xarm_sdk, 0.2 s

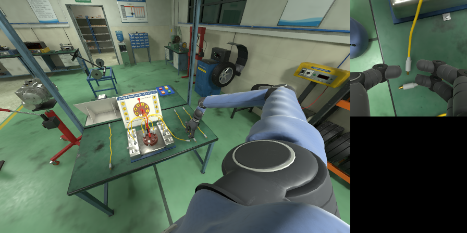R 600 -628 901, 13 24 -96, 84 -54 -2, 25, tips 0 -24 159, 15 23 160, -15 23 160. Base. Head -40 39. Camera 121 -66 1731, 59 -49 -64, -64 -77 0
arm.set_servo_cartesian([599.8, -627.9, 900.8, -179.0, -15.8, 56.8])
arm.set_gripper_position(140)
arm.move_thumb(0.0, -24.3, 159.0)
arm.move_index(15.2, 23.0, 159.8)
arm.move_middle(-15.2, 23.4, 160.4)
base.move(0.0, 0.0, 0.0)
head.move(-40.0, 39.5)

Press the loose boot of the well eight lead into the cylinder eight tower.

arm.set_servo_cartesian([599.5, -627.5, 901.0, -178.9, -15.8, 56.8])
arm.move_thumb(0.0, -25.0, 158.3)
arm.move_index(15.2, 23.1, 159.8)
arm.move_middle(-15.2, 23.8, 160.3)
head.move(-39.9, 39.5)
